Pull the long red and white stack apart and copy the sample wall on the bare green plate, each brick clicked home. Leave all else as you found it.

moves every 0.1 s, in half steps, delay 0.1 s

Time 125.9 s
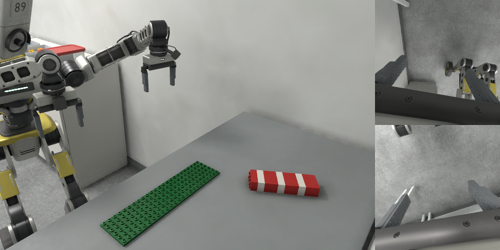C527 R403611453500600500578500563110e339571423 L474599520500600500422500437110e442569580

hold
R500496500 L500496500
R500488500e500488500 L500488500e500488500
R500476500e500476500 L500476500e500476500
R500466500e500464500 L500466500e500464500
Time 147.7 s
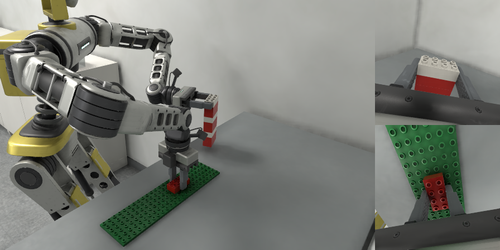C527 R494638423501600500575500434031e462553366 L523596480594500466466500406063e472563563

R495534496e504508505
hold
hold
hold
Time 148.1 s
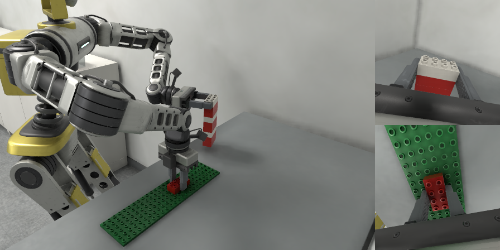C527 R494639423500600500575500434031e463552367 L523596480594500466466500406063e472563563

hold
R496516498500500500500
R500504500
R500502500
R500502500500500500520
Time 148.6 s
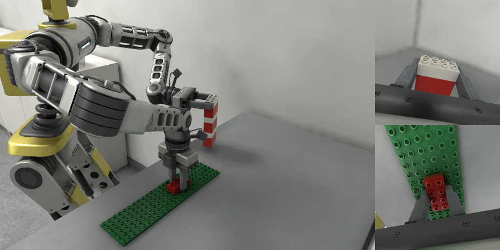C527 R494639423500600500575500434031e463552366 L524596480594500466466500406063e472563563

hold
R500502500
hold
R501494502
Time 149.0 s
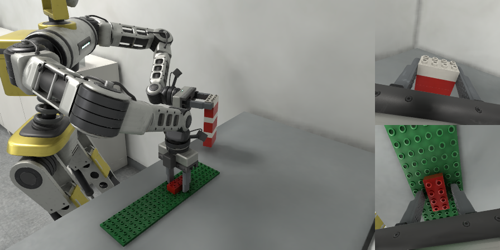C527 R494639423500600500575500434051e463553367 L524596480594500466466500406063e472563563

R502472506
R507444512500498500500
R513422530500492500500
R522412549500488500500
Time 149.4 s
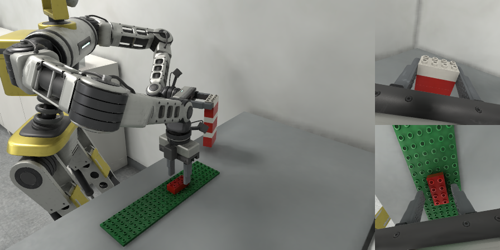C527 R495631425500600500576500435051e463550366 L524596480594500466466500406063e472563563

R527412562500486500500
R530416565500484500500e536458551
R532418569500484500500
R533420573500484500500
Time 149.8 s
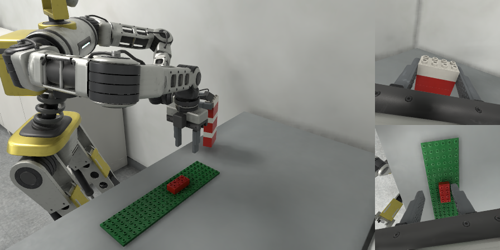C527 R501612438501600500583499444051e469542374 L524596480594500466466500406063e472563563

R535426576500484500500
R535430579500484500500
R537436582500486500500
R538444587500486500500
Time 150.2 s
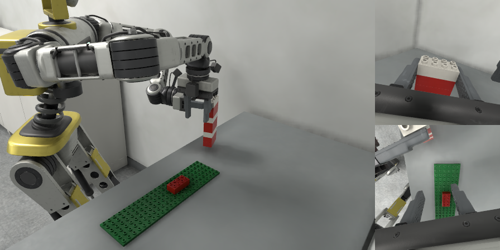C527 R509597455500600500589500454051e476535388 L524596480594500466466500406063e472563563

R542458591500484500500
R543472593500484500500
R539490584500488500500
R531504567
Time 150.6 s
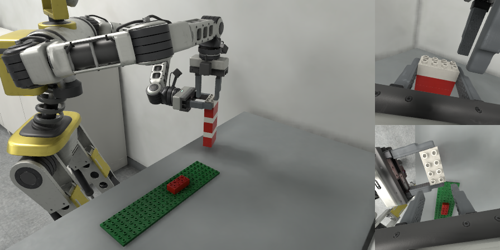C527 R518588474499600500593500464051e481532409 L524596480594500466466500406063e472563563

R518508537500498497500
hold
R502502499502500499500
hold
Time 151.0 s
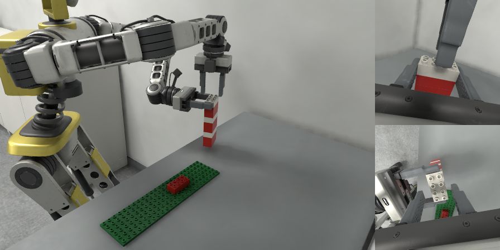C527 R521589481500600500594500466051e482534420 L524596480594500466466500406063e472563563

hold
R502514499
R502528499
R500534500
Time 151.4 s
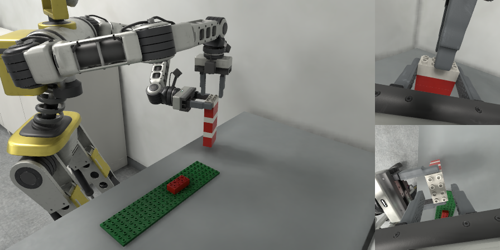C527 R521591481500600500594500466051e482534420 L524596480594500466466500406063e472563563

R500528500
R500516500
R500506500500500500460
R500500500500500500460
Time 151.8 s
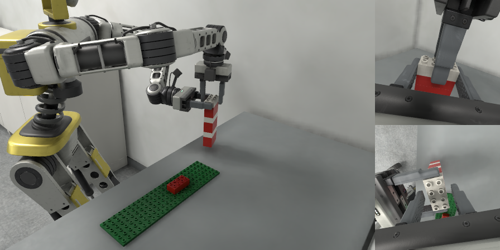C527 R521596481500600500594500466051e482537420 L524596480594500466466500406063e472563563

R500500500500500500460
R500500500500500500490
R500500500500500500490
R500500500500500500490
L500500500500500500510
L500500500500500500508
hold
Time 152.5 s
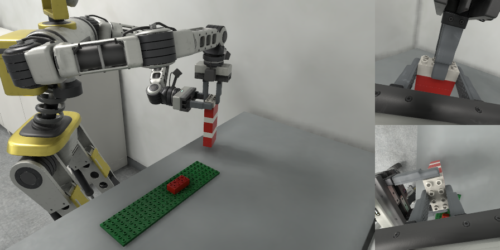C527 R521596481500600500594500466031e482537420 L524596480594500466466500406068e472563563

hold
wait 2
L500504500
L500520500
R503498500 L500534500
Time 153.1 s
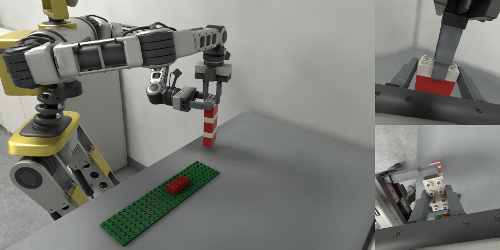C527 R521596481500600500594500466031e482537420 L524596480594500466466500406071e472563563

L500526500
L499510498500500500460
L499500498500500500460
L499500498500500500460
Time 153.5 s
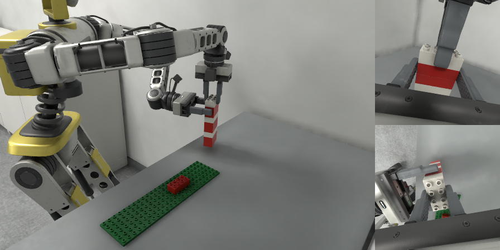C527 R521596481500600500594500466031e482537420 L524601480594500466466500406063e472566562

L500500500500500500490
R500496500 L500500500500500500490
R500480500 L500500500500500500490
R500460500
R500442497
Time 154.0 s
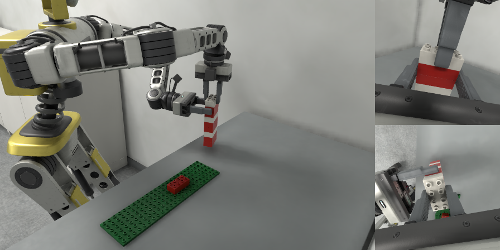C527 R521595481500600500594500466031e482537420 L524600480594499466466500406063e472566562

R500434487
R501468452500506500500
R499512420498510501500
R501542406498514501500e493510415
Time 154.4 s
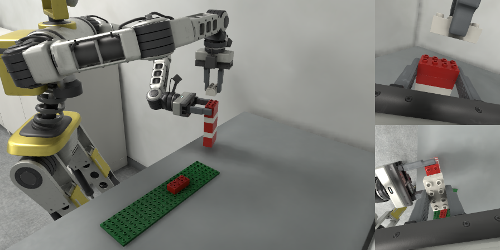C527 R521585477501600500594499465031e481532416 L524601480594500466466500406063e472566562

R501554409500514500500e491516419 L500498500
R500560414500514500500e489522426
R501562416500514500500
R501566419501512502500
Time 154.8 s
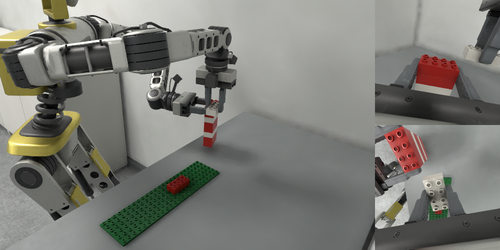C527 R522596457501600500589499455031e480535398 L524601480594500466466500406063e472566562

R502568420500512500500
R502570420498514501500
R502570423498514501500
R503572425500514500500
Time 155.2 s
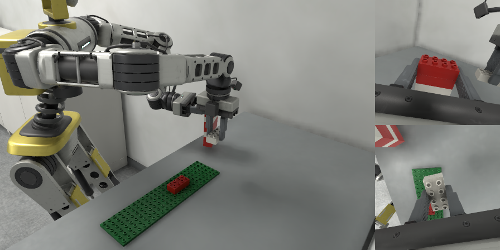C527 R522610440500600500585500447031e476542386 L524601480594500466466500406063e472566562

R502574426500514500500
R501576429499514498500
R500576434499512498500
R501568452500508500500
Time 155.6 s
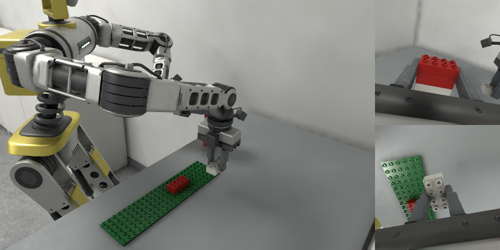C527 R522626424500600500579500438031e471550378 L524601480594500466466500406063e472566562

R501558469500506500500
R501542484
R499528496
R500514500
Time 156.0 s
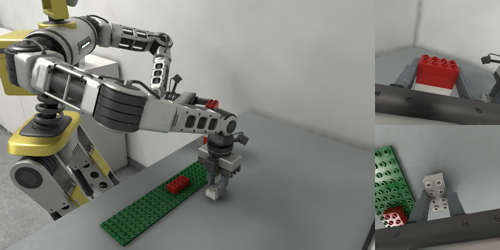C527 R522639416500600500575500434031e470556376 L524601480594500467467500406063e472566562

hold
hold
hold
R500500500500500500520
hold
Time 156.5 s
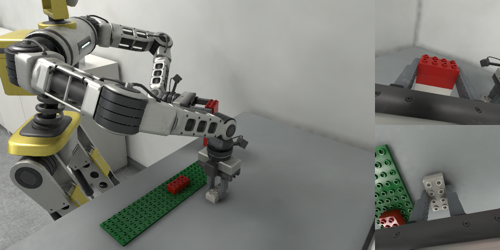C527 R522640416500600500575500434031e470557376 L524601480594500467467500406063e472566562

hold
hold
R500484503
R499458508e499474496
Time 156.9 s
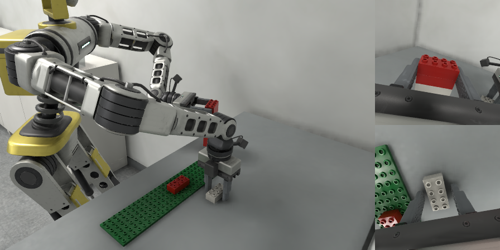C527 R522640416500600500575500434051e470557376 L524601480594500467467500406063e472566562

R499434526500496500500e502462499
R499420548500490500500e511458512
R500416566500486500500
R500414573500484500500
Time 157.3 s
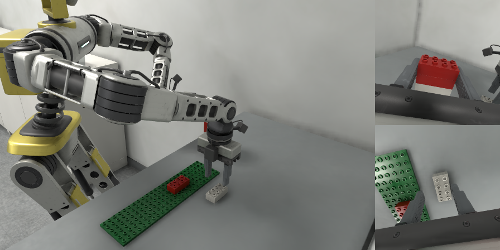C527 R522628422500600500578500437051e471550377 L524601480594500466466500406063e472566562

R498418577501484502500
R496424581501484502500
R499430584500484500500
R499432588500484500500
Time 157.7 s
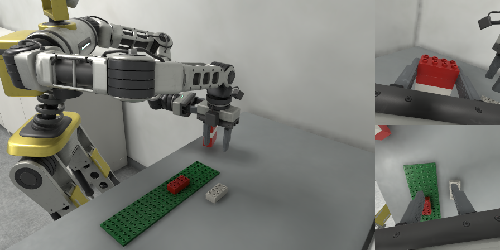C527 R522611438500600500585500447051e475542384 L524601480594500467467500406063e472566562

R499438591500486500500
R497446595500486500500
R498456600500484500500
R499468604500484500500
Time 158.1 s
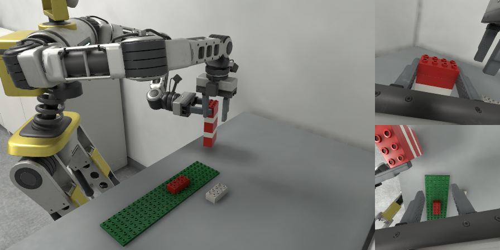C527 R522597457500600500590500456051e480537399 L524601480594500467467500406063e472566562

R498484600500486500500
R499502584500490500500
R498508557
R499506526
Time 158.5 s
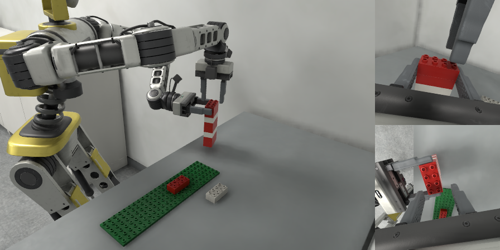C527 R521593478500600499594500466051e482536418 L524601480594500467467500406063e472566562

R501502504502500499500
hold
hold
hold
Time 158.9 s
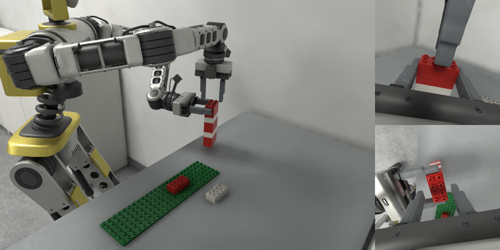C527 R521594481500600500594500466051e482537420 L524601480594500466466500406063e472566562

R499514498
R499528498
R502532499
R502528499
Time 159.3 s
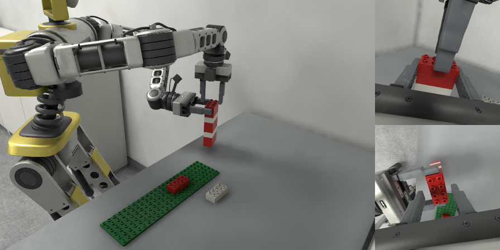C527 R521597481500600500594500466051e482538420 L524601480594500466466500406063e472566562

R500518500
R499506498500500500460
R500500500500500500460
R500500500500500500460
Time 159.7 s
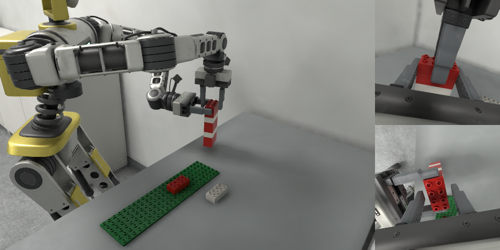C527 R521601481500600500594500466043e483540420 L524601480594500467467500406063e472566562

R500500500500500500490
R500500500500500500490
R500500500500500500490
L499500498500500500510
L499500498500500500508
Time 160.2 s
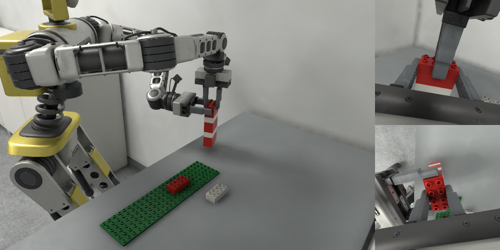C527 R521601481500600500594500466031e483540420 L524601480594500467467500406064e472566562

L500500500
R500498500
hold
hold
L500504500
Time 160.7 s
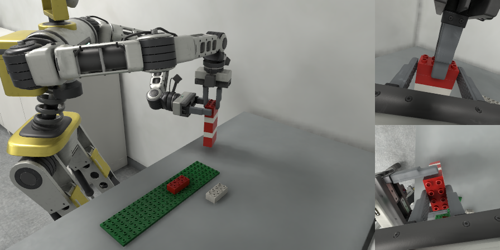C527 R521601481500600500594500466031e483540420 L524601480594500467467500406071e472566562

L500518500
R501500502 L500532500
L500526500
L498510501500500500460
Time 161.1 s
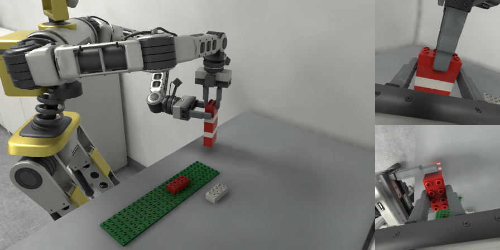C527 R521601481500600500594500466031e483540420 L524605480594500467467500406071e472568561

L498502501500500500460
L500502500500500500460
L499500498500500500490
R498496501 L499500498500502500490
R498476501 L499500498500502500490
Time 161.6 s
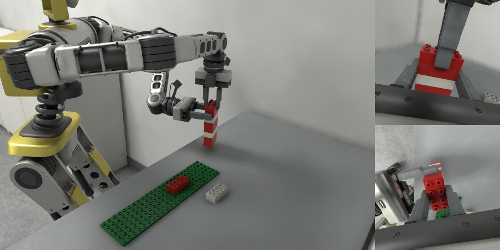C527 R521601481500600500594500466031e483540420 L524606480594500467467500406063e471569561

R499458498
R490450487e495466476
R480454467503502500500
R464492437500506500500
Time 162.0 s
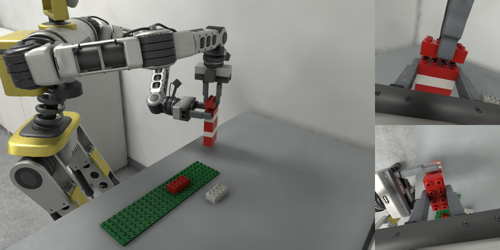C527 R521595480500600500594500466031e482536418 L524606480594500466466500406063e471569561

R453524415498510501500
R449538406498514501500
R449542406500514503500
R448546409501514502500
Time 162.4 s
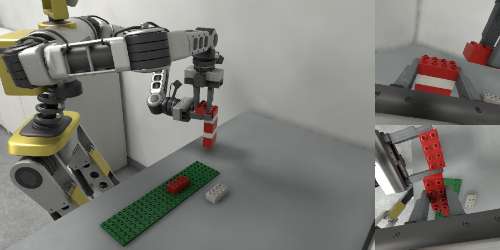C527 R512597464501600500592499460031e480535399 L524606480594500466466500406063e471569561

R448550409498514501500
R449550410498512501500
R451550412500512500500
R451552412500514500500e448518424
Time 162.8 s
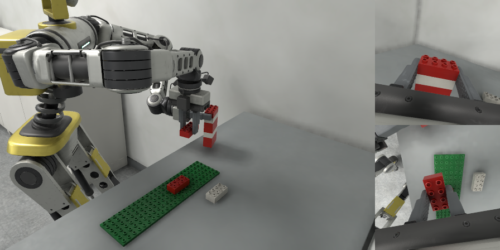C527 R501607444500600500587500451031e472539379 L524606480594500466466500406063e471569561

R452556414500514500500e443520428
R455556414498514501500e439522433 Le497506502
R453558415498512501500e436524438
R454562417500512500500
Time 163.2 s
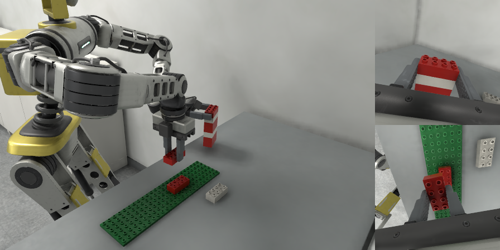C527 R490619426500600500582500442031e459543363 L524606480594500466466500406063e471569561

R457562420500512500500
R462556431500510500500
R470544447500506500500
R483524471
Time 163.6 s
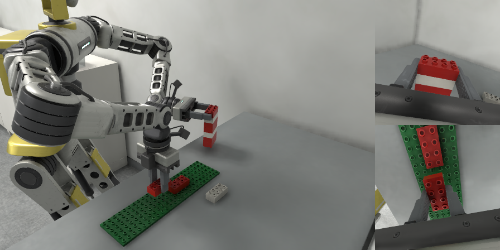C527 R481632409500600500576500435031e445549353 L524606480594500466466500406063e471570561

R494508489
R500500500498500501500
hold
hold
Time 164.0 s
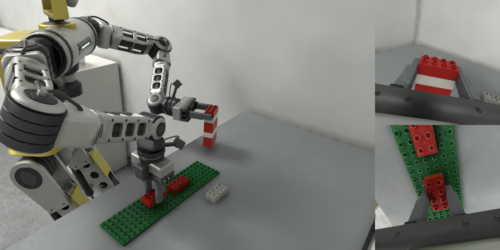C527 R479635405500600500576500435031e441550351 L524606480594500466466500406063e471570561

R500510500
R499520498
R499520498
R499516498
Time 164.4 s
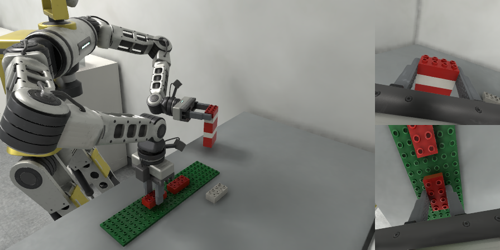C527 R479637405500600500576500435031e442551351 L524606480594500466466500406063e471570561

R497518500
R495526496
R495532496
R494532495
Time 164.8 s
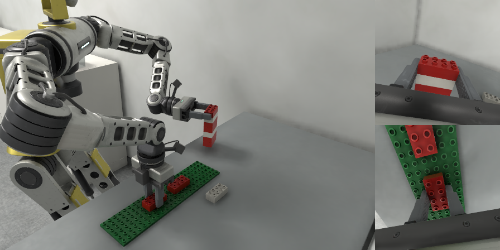C527 R479639405501600500575499434031e442552351 L524605480594500466466500406063e471570561

R494532495
hold
hold
R496518498
R499504498e505498504
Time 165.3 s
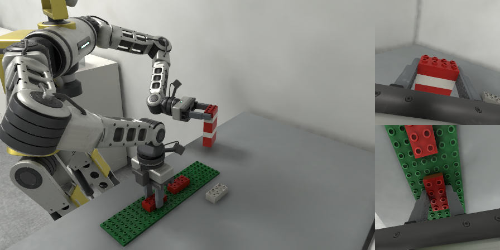C527 R479639405501600500575499434031e442552351 L523606480594500466466500406063e471570561

R500502500e507492502
R500502500500500500519
hold
hold
